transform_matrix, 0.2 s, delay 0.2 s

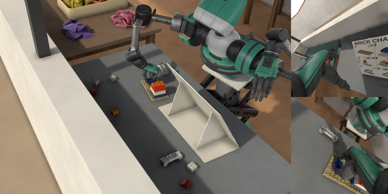R 411 -215 24, 0 -1 -100, -95 32 0, 13, tips 15 28 124, 16 68 125, 7 45 62, -10 43 56, -22 42 51. L 388 424 337, 0 0 -100, -91 -42 0, 96, tips 15 12 123, 21 -106 124, 4 -106 125, -13 -107 122, -28 -104 102. Base. Camera 1432 1006 1189, -49 -60 -63, -78 63 0
right matrix: -0.315 -0.949 0.001 0.411 -0.949 0.315 -0.010 -0.215 0.009 -0.004 -1.000 0.024; gripper: 0.013; thumb: 0.015 0.028 0.124; index: 0.016 0.068 0.125; middle: 0.007 0.045 0.062; ring: -0.010 0.043 0.056; little: -0.022 0.042 0.051
left matrix: 0.421 -0.907 0.001 0.388 -0.907 -0.421 0.000 0.424 0.000 -0.001 -1.000 0.337; gripper: 0.096; thumb: 0.015 0.012 0.123; index: 0.021 -0.106 0.124; middle: 0.004 -0.106 0.125; ring: -0.013 -0.107 0.122; little: -0.028 -0.104 0.102
base: 0.000 0.000 0.000

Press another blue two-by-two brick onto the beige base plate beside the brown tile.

right matrix: -0.315 -0.949 0.000 0.411 -0.949 0.315 -0.010 -0.215 0.009 -0.003 -1.000 0.025; gripper: 0.017; thumb: 0.016 0.025 0.124; index: 0.015 0.071 0.125; middle: 0.007 0.045 0.063; little: -0.021 0.042 0.051
left matrix: 0.421 -0.907 0.000 0.390 -0.907 -0.421 0.001 0.423 -0.001 0.000 -1.000 0.337
